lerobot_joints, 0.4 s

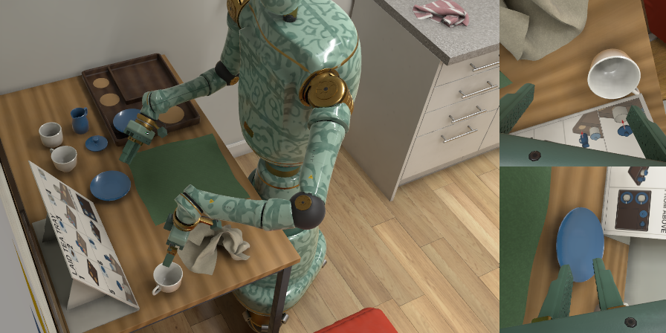R joints 3 14 -10 100 47 -55 79, 498 -174 835, 69 40 -61, 52 32 79, 26. L joints 67 51 -82 96 89 -74 28, 503 248 898, 21 -17 -96, 64 77 0, 110. Torso joints 385. Base. Camera 852 1194 2301, -35 -59 -73, -89 46 6
{"right_j1.pos": 3.2, "right_j2.pos": 13.6, "right_j3.pos": -9.9, "right_j4.pos": 100.3, "right_j5.pos": 47.3, "right_j6.pos": -54.6, "right_j7.pos": 78.8, "right_grip.pos": 23, "left_j1.pos": 67.1, "left_j2.pos": 51.0, "left_j3.pos": -82.2, "left_j4.pos": 96.5, "left_j5.pos": 89.4, "left_j6.pos": -74.1, "left_j7.pos": 28.1, "left_grip.pos": 100, "t1.pos": 385.2, "forward.pos": 0.0, "left.pos": 0.0, "turn_left.pos": 0.0}

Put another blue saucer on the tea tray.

{"right_j1.pos": 6.1, "right_j2.pos": 12.5, "right_j3.pos": -12.5, "right_j4.pos": 88.1, "right_j5.pos": 47.7, "right_j6.pos": -44.2, "right_j7.pos": 70.3, "right_grip.pos": 23, "left_j1.pos": 67.1, "left_j2.pos": 51.0, "left_j3.pos": -82.2, "left_j4.pos": 96.5, "left_j5.pos": 89.4, "left_j6.pos": -74.0, "left_j7.pos": 28.0, "left_grip.pos": 100, "t1.pos": 385.1, "forward.pos": 0.0, "left.pos": 0.0, "turn_left.pos": 0.0}
